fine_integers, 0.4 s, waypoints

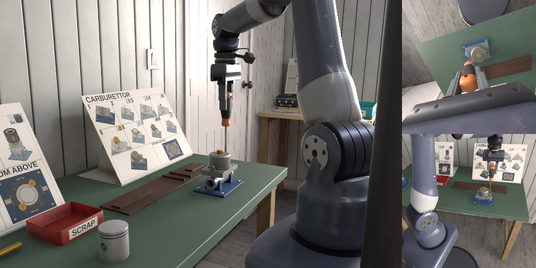R 466 -198 243, -2 0 -100, -20 98 0, 31. Base. Camera -160 664 382, 63 -75 -21, -77 -64 0
46619,-19837,24321,3073,-31095,-1,3139,0,0,0

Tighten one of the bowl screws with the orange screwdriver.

46531,-19664,24448,14802,-27503,274,2183,1,-8,0
